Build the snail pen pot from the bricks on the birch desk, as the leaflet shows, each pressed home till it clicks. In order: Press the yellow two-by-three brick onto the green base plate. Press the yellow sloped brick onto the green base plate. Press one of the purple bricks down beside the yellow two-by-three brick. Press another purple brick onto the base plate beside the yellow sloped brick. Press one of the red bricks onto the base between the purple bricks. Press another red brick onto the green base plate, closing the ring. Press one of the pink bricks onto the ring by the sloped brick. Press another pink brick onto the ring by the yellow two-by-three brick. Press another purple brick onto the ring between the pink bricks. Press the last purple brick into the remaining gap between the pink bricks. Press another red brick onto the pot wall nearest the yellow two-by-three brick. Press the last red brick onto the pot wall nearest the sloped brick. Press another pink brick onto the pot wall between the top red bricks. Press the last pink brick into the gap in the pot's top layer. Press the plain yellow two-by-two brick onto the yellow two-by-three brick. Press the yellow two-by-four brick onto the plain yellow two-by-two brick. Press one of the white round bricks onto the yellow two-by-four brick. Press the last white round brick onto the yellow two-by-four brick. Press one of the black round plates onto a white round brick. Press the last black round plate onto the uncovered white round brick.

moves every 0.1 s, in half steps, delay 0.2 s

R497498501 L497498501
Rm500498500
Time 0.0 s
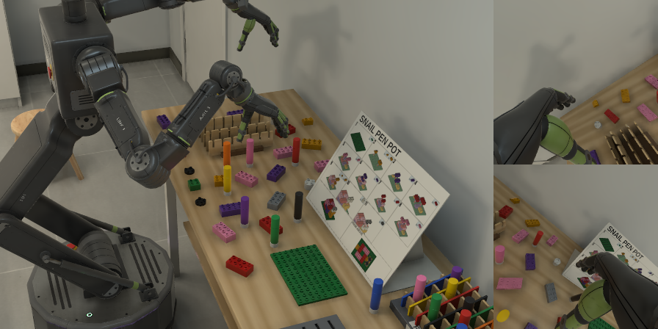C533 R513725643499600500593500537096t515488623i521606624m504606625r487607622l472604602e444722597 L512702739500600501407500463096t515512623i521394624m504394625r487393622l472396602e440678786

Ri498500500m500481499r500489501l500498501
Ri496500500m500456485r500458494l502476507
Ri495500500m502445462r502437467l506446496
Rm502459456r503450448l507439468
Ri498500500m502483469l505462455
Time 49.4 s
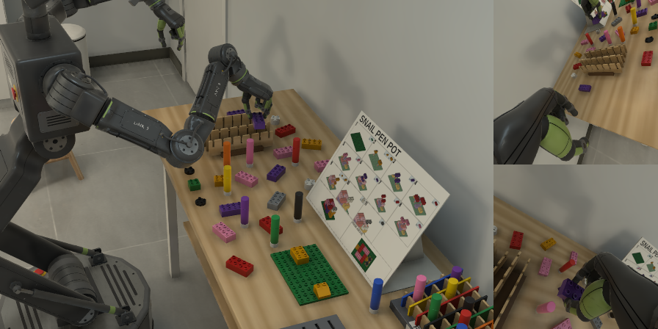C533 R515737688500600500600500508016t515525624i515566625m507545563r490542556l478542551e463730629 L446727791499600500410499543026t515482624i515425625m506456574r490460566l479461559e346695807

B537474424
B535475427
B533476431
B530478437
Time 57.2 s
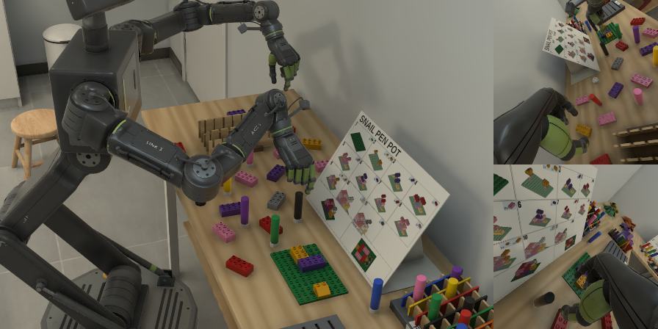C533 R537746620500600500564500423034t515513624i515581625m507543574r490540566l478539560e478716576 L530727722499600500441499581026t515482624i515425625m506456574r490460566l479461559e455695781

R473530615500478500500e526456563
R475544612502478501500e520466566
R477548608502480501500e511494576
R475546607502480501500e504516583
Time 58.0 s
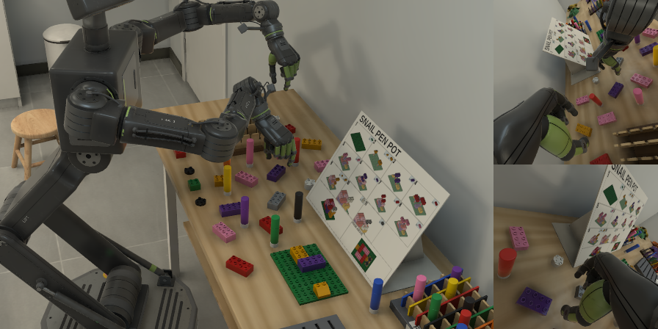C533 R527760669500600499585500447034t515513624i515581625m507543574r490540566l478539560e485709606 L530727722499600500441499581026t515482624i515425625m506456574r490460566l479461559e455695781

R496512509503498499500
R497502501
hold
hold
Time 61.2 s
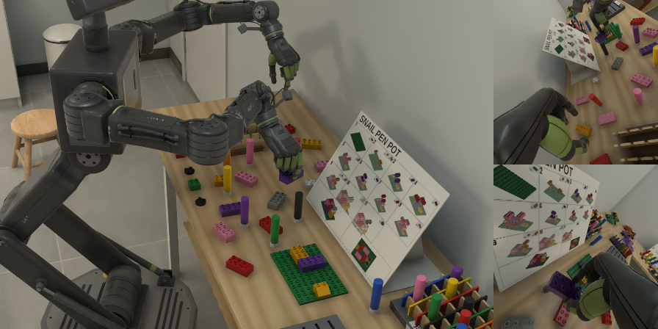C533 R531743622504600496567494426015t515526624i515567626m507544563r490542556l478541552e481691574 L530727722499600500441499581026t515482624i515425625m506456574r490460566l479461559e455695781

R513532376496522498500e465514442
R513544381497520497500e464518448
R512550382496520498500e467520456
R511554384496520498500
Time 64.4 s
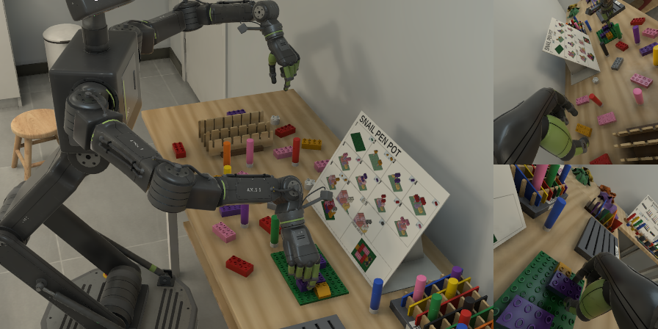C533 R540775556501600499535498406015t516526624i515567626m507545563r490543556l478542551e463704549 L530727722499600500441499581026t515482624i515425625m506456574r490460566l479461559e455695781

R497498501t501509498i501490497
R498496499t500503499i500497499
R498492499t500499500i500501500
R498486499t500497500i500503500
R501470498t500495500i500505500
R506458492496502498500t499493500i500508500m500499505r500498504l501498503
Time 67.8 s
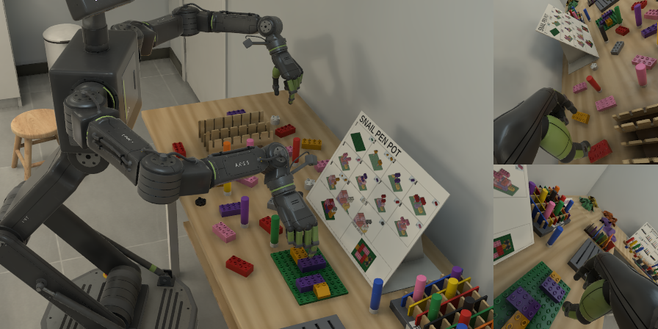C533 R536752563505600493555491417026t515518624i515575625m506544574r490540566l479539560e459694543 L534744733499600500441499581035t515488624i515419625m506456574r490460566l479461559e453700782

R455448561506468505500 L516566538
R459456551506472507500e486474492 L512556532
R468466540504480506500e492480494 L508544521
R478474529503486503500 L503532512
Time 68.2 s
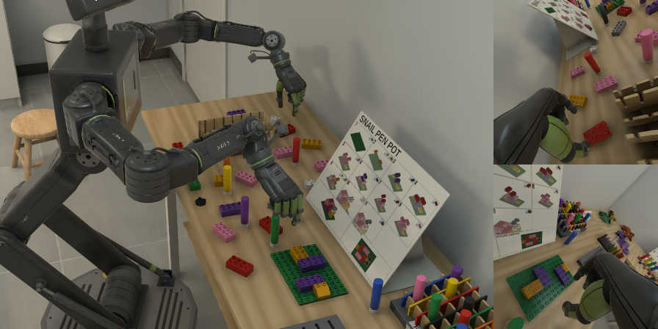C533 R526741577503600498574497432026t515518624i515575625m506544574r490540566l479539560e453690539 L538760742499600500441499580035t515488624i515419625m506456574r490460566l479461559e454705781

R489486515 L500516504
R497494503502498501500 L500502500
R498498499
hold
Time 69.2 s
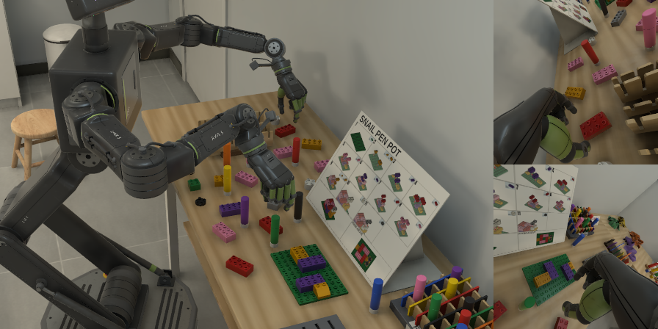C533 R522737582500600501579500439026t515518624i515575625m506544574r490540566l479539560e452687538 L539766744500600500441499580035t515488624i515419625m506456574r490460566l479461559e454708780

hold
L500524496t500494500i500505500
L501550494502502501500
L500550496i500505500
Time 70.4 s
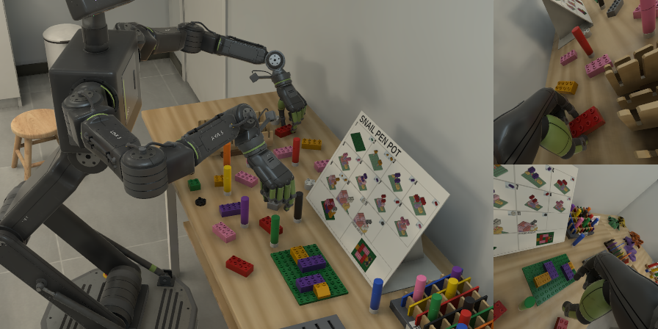C533 R522737582500600501579500439026t515518624i515575625m506544574r490540566l479539560e452687538 L540777744499600500441499581019t515478624i515431625m506456574r490460566l479461559e456713777

Lt500501500i500501500
Lt500496500i500504499m500500499
Lt500491498i501508497m500500497r500500497l500500498
Lt501488498i502510497l501500497
Lm500500497r500500497
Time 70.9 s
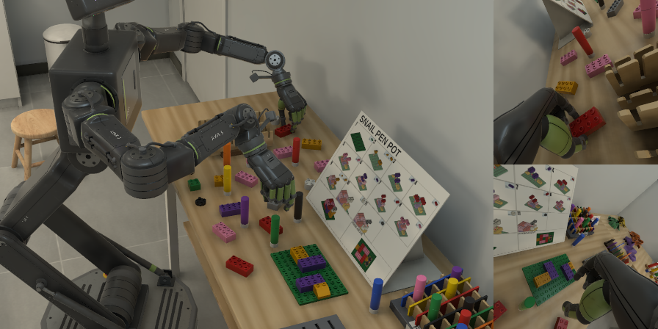C533 R522737582500600501579500439026t515518624i515575625m506544574r490540566l479539560e452687538 L540777744499600500441499581018t515478624i515433626m506456574r490460566l479461559e456712777

Lt501489498i501511498m500500497r500500497l501499497
Lm500500497r500500497
Lm500500497r500500497l500500498
Lm500500497r500500497l500500498
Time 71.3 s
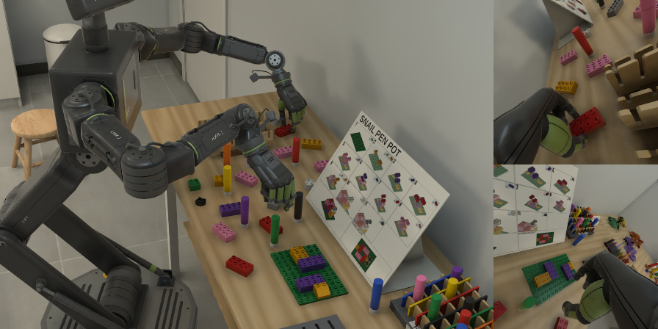C533 R522737582500600501579500439026t515518624i515575625m506544574r490540566l479539560e452687538 L540777744499600500441499581016t515476624i516434625m507456570r490460562l480461556e456712777

hold
L498492499m500500497r500499498l500499498
L497470492501494498500
L494446480501486498500
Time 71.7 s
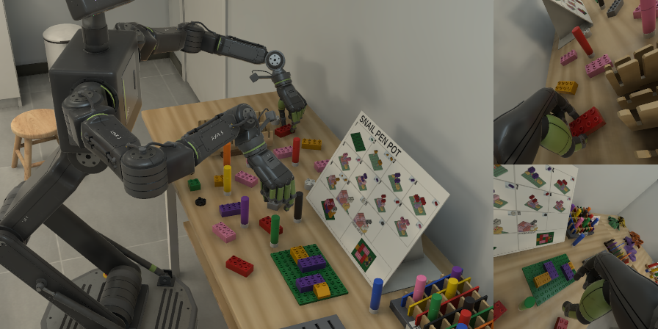C533 R522737582500600501579500439026t515518624i515575625m506544574r490540566l479539560e452687538 L540777744499600500441499581016t515476624i515434626m507456567r490460558l479460553e456712778

L490432456500472500500m500499498r499499499l500499499e487462518
L487426432499458502500
L486432421499450502500
L487444419500450500500r500499499l500499499
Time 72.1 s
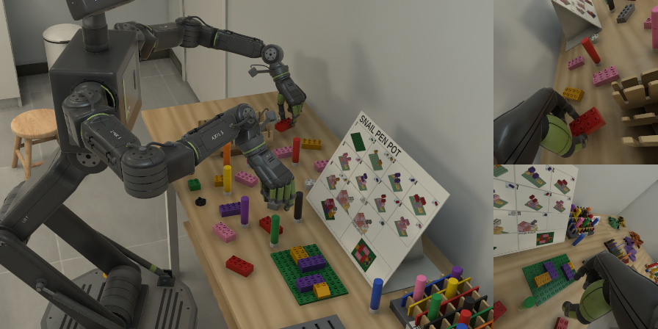C533 R522737582500600500579500439026t515518624i515575625m506544574r490540566l479539560e452687538 L539767739500600501432499573016t515476624i515434626m507456564r490459557l479459552e453707781

L487450419500448500500
L485450412499442502500e541506473
L484450405498438499500
L484450400500436500500
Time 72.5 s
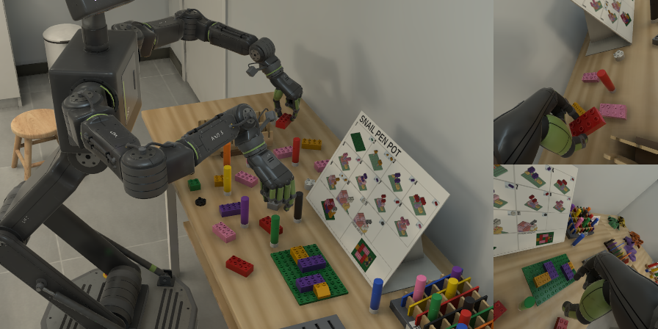C533 R522737582500600501579500439026t515518624i515575625m506544574r490540566l479539560e452687538 L536754721500600501410499544016t515476624i515434626m507455563r490458556l478458551e455703780

L486448406500436500500
L486454415500442500500
L486462425500450500500
L490470445502462501500
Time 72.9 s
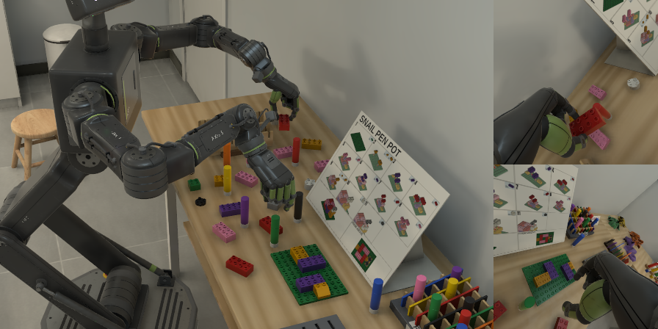C533 R522737582500600500579500439026t515518624i515575625m506544574r490540566l479539560e452687538 L533743700500600500400500498016t515476624i515434626m507455563r490458556l478458551e471704767

L493480464502474501500
L495490482
hold
hold
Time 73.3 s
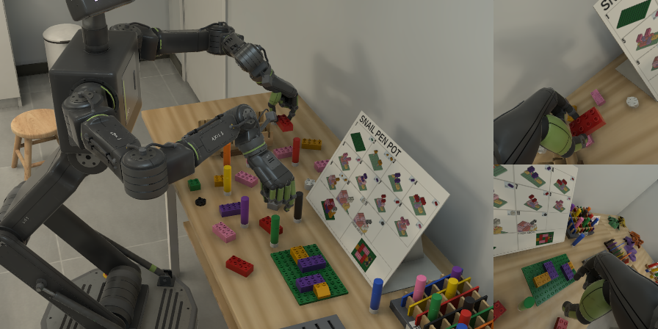C533 R522737582500600501579500439026t515518624i515575625m506544574r490540566l479539560e452687538 L531737687501600500405501468016t515476624i515434626m507455563r490458556l478458551e482703752

hold
hold
hold
L499500502
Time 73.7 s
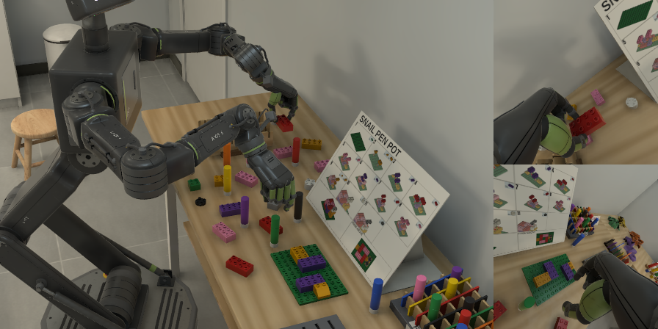C533 R522737582500600501579500439026t515518624i515575625m506544574r490540566l479539560e452687538 L531737687500600500405500468016t515476624i515434626m507455563r490458556l478458551e483703751

hold
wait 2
B501497500
B504489500
L498498499500498500500 B509479501
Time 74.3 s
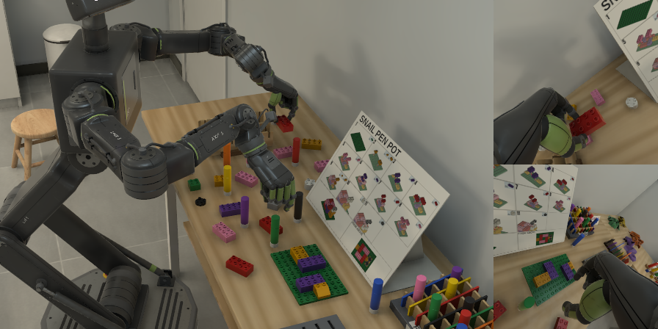C533 R522737582500600501579500439026t515518624i515575625m506544574r490540566l479539560e452687538 L531737687500600500405500468016t515476624i515434626m507455563r490458556l478458551e483703751

B513469501
B516461501
B519453501
B521448502
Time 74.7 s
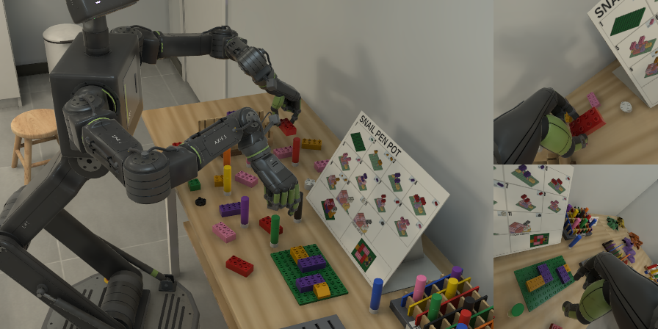C533 R525736575500600500580500439026t515518624i515575625m506544574r490540566l479539560e455687530 L534737679500600500406500467016t515476624i515434626m507455563r490458556l478458551e486703742

B523444502
B524441502
B524440502
B524441502
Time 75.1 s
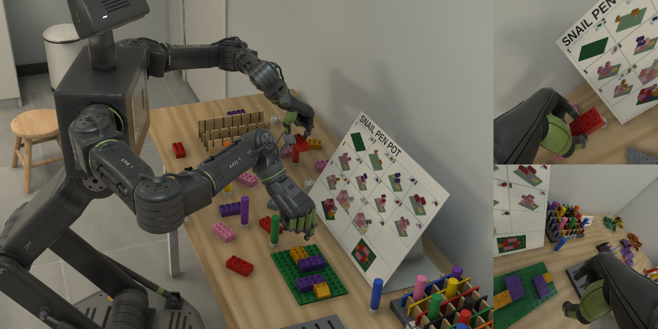C533 R533737552500600500580500440026t515518624i515575625m506544574r490540566l479539560e463687507 L542737657500600500406500466016t515476624i515434626m507455563r490458556l478458551e493703720

B524443502
B522447501
B519452501
B516459501
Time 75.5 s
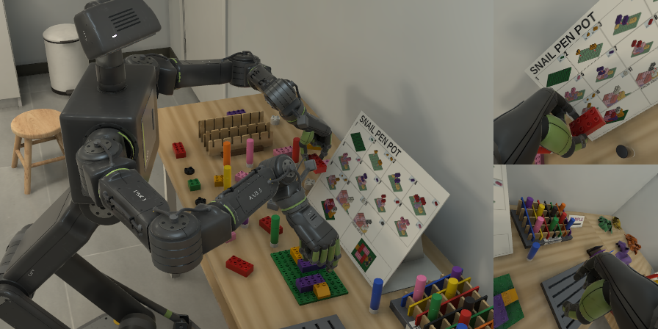C533 R543737525500600501580500440026t515518624i515575625m506544574r490540566l479539560e473687481 L551737630500600500406500466016t515476624i515434626m507455563r490458556l478458551e502703694

B513468501
B510477501
B506486501
hold
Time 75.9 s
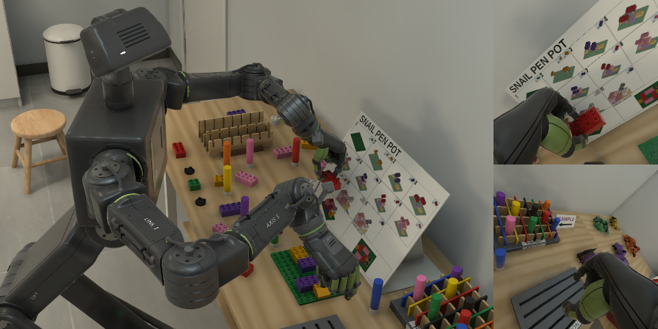C533 R550737507500600501580500440026t515518624i515575625m506544574r490540566l479539560e481687462 L558737612500600501406500465016t515476624i515434626m507455563r490458556l478458551e508703676

hold
L494510484499500502500 B500500500
L494526460498500504500
L495542434498500504500
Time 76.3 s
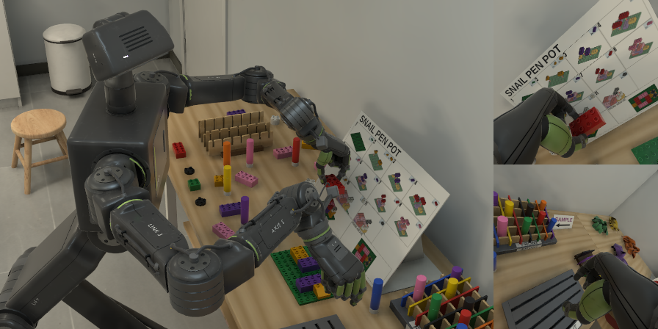C533 R552737504500600501580500441026t515518624i515575625m506544574r490540566l479539560e482687459 L559737609500600500406500465016t515476624i515434626m507455563r490458556l478458551e509703672

L491552423497500505500
L490554421497500507500
L489554424497500505500
L489554424497502505500e511526433
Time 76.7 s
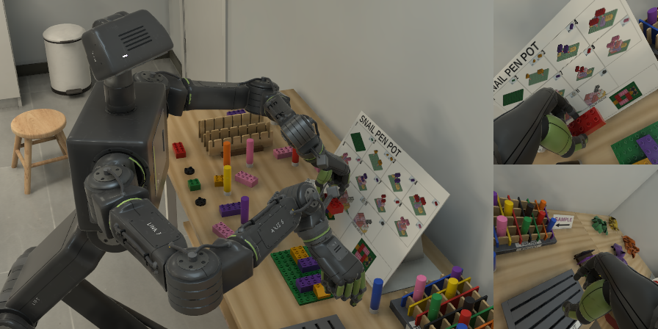C533 R552737504500600501580500440026t515518624i515575625m506544574r490540566l479539560e482687458 L558746596496600499406496465016t515476624i515434626m507455563r490458556l478458551e513708662

L489554424496502505500e509522433
L491550430496500505500
L492546441497500505500
L493536462
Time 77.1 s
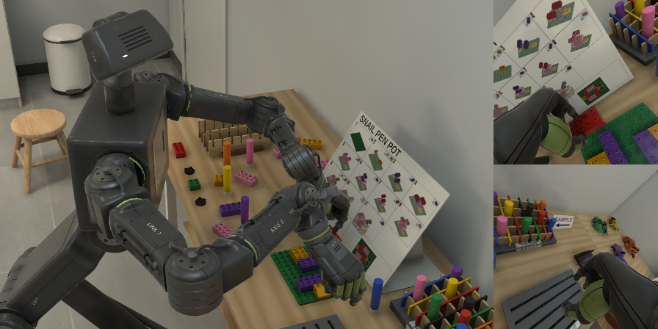C533 R552737504500600501580500441026t515518624i515575625m506544574r490540566l479539560e482687458 L555758579492600497406491466016t515476624i515434626m507455563r490458556l478458551e516714647

L495530478497500501500
L497516492
hold
hold
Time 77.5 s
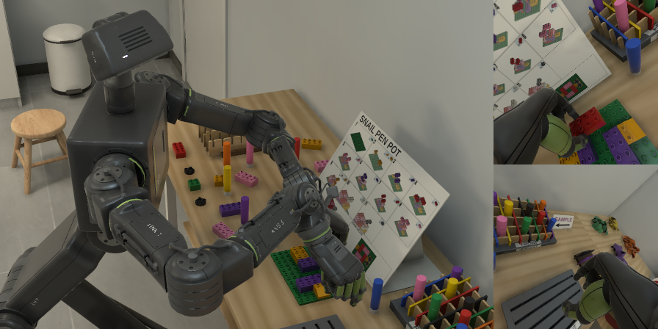C533 R552737504500600501580500441026t515518624i515575625m506544574r490540566l479539560e482687458 L554767569489599496407488466016t515476624i515434626m507455563r490458556l478458551e516719638

hold
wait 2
L498496504
hold
Lt500489498r500499500
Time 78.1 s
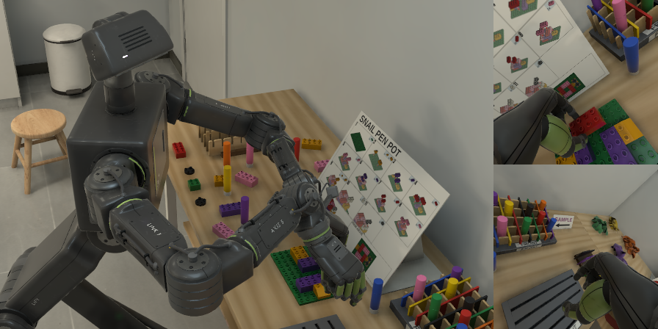C533 R552737504500600501580500441026t515518624i515575625m506544574r490540566l479539560e482687458 L554768568489599495407488466016t515476624i515434626m507455563r490458556l478458551e515719637

hold
hold
L500500491498504499500
L501504483496508498500
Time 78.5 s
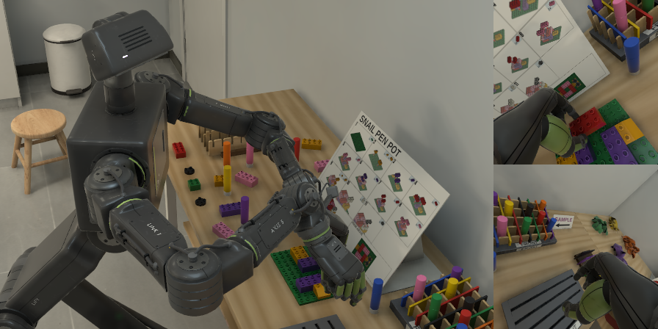C533 R552737504500600501580500441026t515518624i515575625m506544574r490540566l479539560e482687458 L554767569489599495407488466016t515476624i515434626m507455563r490457556l478458551e515719638

L499518488
L499530497
L499526502
L497514503
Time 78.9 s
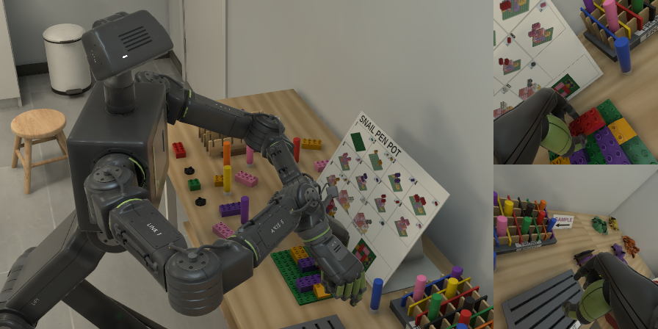C533 R552737504500600501580500441026t515518624i515575625m506544574r490540566l479539560e482687458 L554771566489599494406488470016t514476624i515434626m507455563r490457556l478458551e515720636

L490506502
L487502500500500496500
L487502499504500486500e500500496
L489502499507500479500e502496492
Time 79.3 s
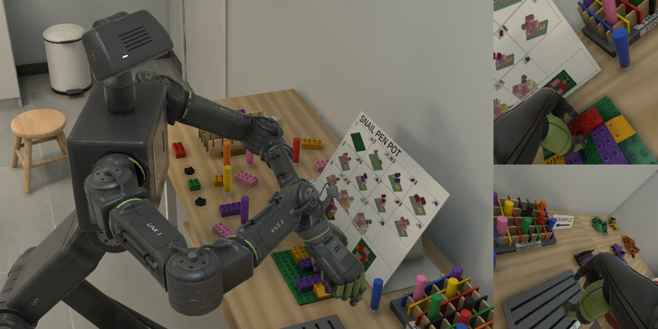C533 R552737504500600501580500441026t515518624i515575625m506544574r490540566l479539560e482687458 L553774566490599494405488470016t514476624i515434626m507455563r490457556l478458551e514723636

L496500500505500485500
L499502502
hold
hold
